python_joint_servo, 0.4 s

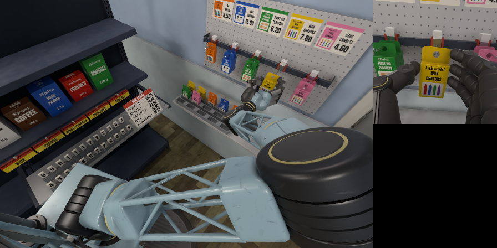R joints 81 53 58 123 -16 -59 54, 758 -399 321, 94 -34 2, -34 -94 1, 54, tips 0 -39 176, 30 35 178, 0 38 178, -30 36 178. Torso joints 544. Base. Camera 43 -285 835, 57 24 -78, 35 -94 -4
arm.servo_j([1.409, 0.928, 1.010, 2.153, -0.271, -1.026, 0.942])
arm.gripper.move(0.054)
arm.move_thumb(0.000, -0.039, 0.176)
arm.move_index(0.030, 0.035, 0.178)
arm.move_middle(0.000, 0.038, 0.178)
arm.move_ring(-0.030, 0.036, 0.178)
torso.move(0.544)
base.move(0.000, 0.000, 0.000)

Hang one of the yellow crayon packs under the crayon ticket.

arm.servo_j([1.382, 0.970, 0.998, 2.102, -0.308, -1.036, 0.943])
arm.gripper.move(0.049)
arm.move_thumb(0.000, -0.038, 0.176)
arm.move_middle(0.000, 0.036, 0.178)
